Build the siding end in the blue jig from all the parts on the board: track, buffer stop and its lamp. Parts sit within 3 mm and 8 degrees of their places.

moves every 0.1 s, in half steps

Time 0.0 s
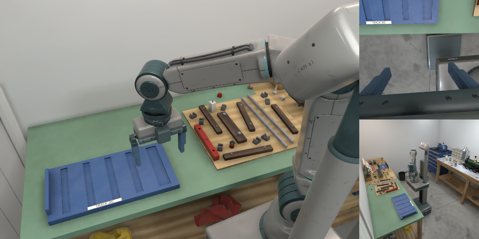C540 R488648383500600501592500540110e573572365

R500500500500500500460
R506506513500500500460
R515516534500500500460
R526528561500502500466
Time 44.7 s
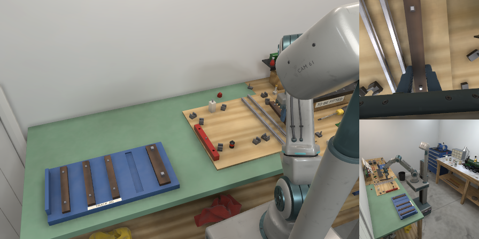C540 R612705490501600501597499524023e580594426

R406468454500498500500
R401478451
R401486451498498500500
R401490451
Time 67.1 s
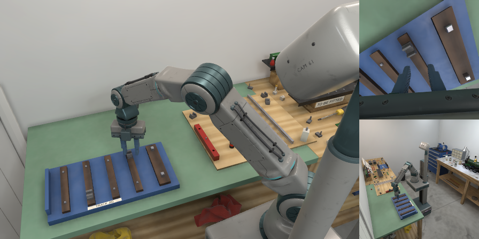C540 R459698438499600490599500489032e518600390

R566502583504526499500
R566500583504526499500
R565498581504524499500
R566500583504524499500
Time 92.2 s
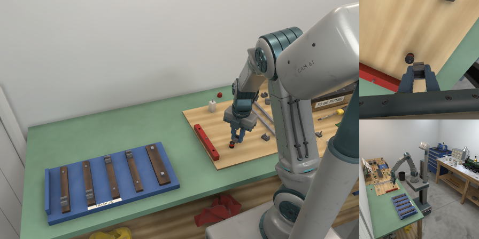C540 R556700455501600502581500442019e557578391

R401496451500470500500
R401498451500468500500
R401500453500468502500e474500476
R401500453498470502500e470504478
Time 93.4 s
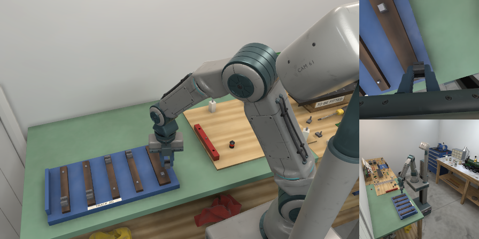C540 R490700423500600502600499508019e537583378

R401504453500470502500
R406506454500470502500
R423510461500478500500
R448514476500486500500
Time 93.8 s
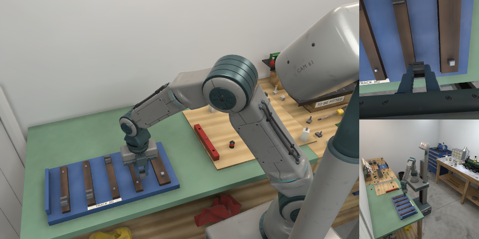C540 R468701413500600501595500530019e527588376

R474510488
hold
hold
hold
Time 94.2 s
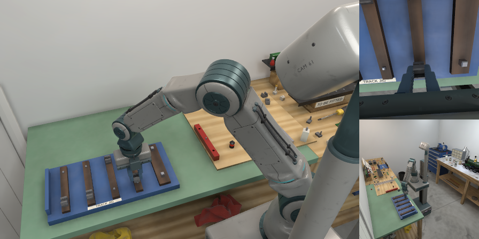C540 R463703411500600501594500534019e525590376

hold
hold
hold
R502498502
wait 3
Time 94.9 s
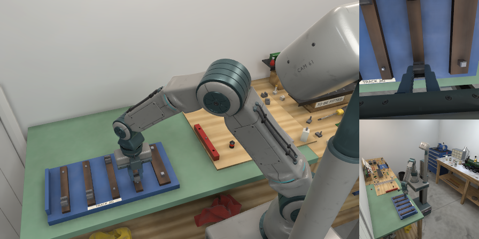C540 R464703411500600501594500534019e525590376

R500510498498500500500
R502518498
R502520498
R500516498
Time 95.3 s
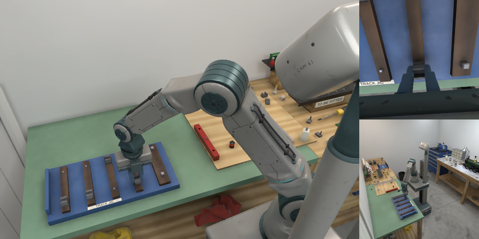C540 R464705411500600500594500534019e524591377

R500512500
R500510500
R500506500
hold
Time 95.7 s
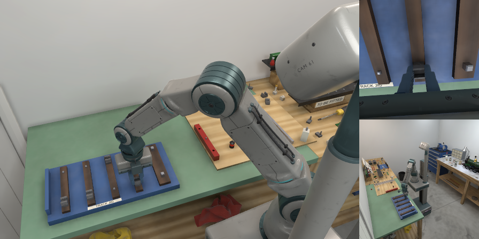C540 R464708411500600501594500534019e523592377

hold
R500502500500500500510
hold
hold
hold
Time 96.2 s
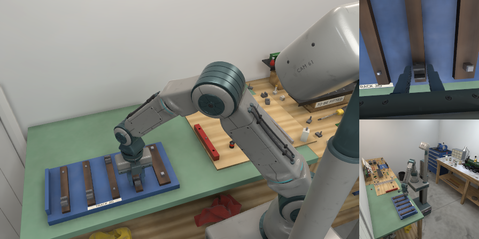C540 R464708411500600501594500534029e522592377

hold
hold
R502476500
R507452503
R537452518500496500500
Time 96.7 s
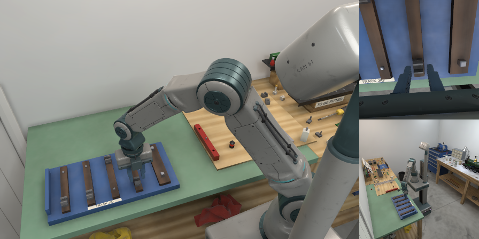C540 R464703411500600501594500534029e525590376

R568466534500494500503
R588480543498494500500
R592490544500492500500e550474510
R592496546500492500500e546478509
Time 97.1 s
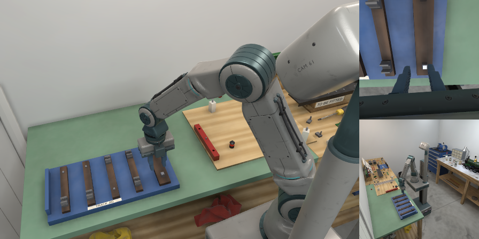C540 R484698420500600500592500539032e537583379

R592498546500492498500
R595498548500494498500
R594500546500494500500
R592500544500492500500
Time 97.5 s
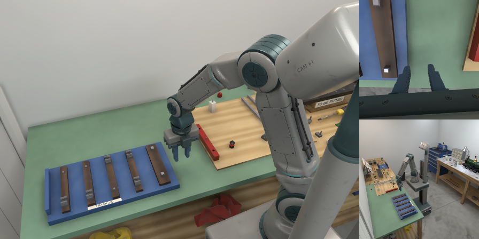C540 R505698430500600500590500544032e547579382

R592500544502492500500
R592500546502494498500
R592500546500494498500
R592500546500492500500
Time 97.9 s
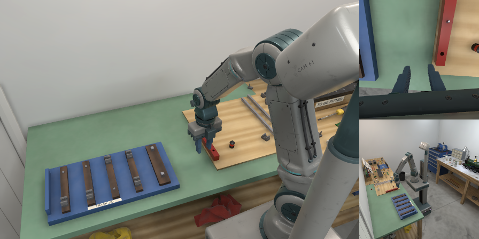C540 R525698440500600500587500549032e555577385

R592500546500492500500
R592498546500492500500
R592500544500494498500
R592500544502494498500
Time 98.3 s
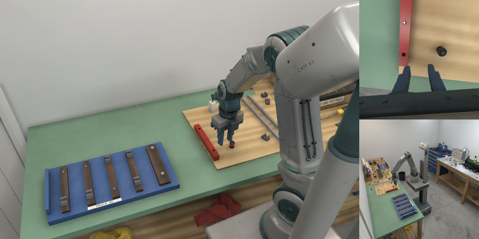C540 R546698450501600500584500554032e561577389

R592500546502492500500
R592502546500492500500
R593502548500494500500
R593504548502494500500
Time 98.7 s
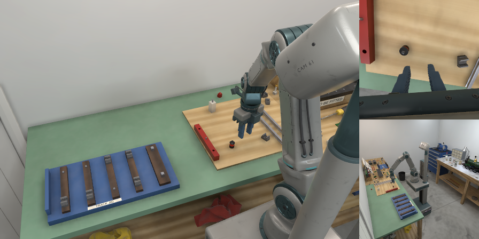C540 R566698460500600500581500558032e566578395

R592506546502492498500
R592512544502492498500
R586516543500494500500
R566524534500496500500e509520545
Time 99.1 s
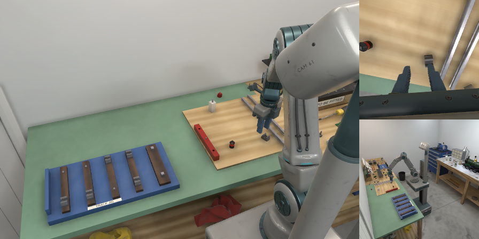C540 R586701470501600500578499562032e570581405

R542526522
R520518509502498498500
hold
hold
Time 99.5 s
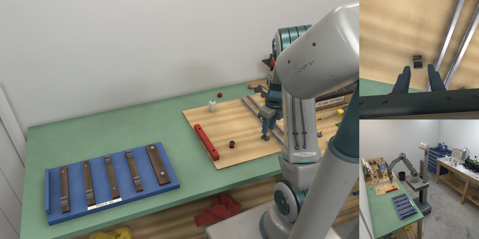C540 R590704471502600501577498563032e571584410

R498498500500500500500
hold
R500502500
R498514500
R496526499500500502500
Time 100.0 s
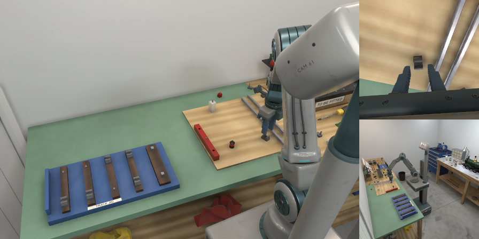C540 R590705471502600501577498563032e571584411

R498538498
R500542500
R500532500
R500516500
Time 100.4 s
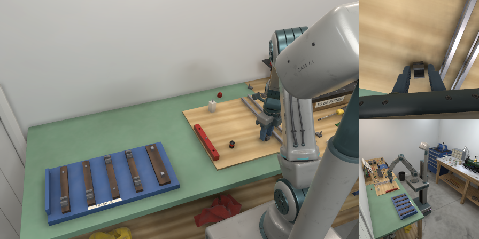C540 R589713471501600501577499564032e571587416

hold
hold
R500500500500500500467
hold
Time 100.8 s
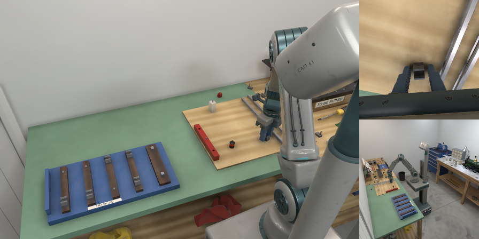C540 R589714471501600501577499563032e571588416

hold
hold
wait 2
R493476497
R483450493500502500500
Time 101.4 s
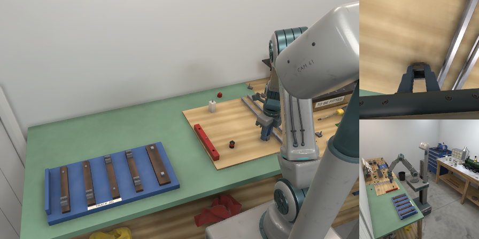C540 R589713471501600501577499563019e571587415

R458438478500504500500
R432440466498506500500
R415452459498506500500
R408468456500506500500
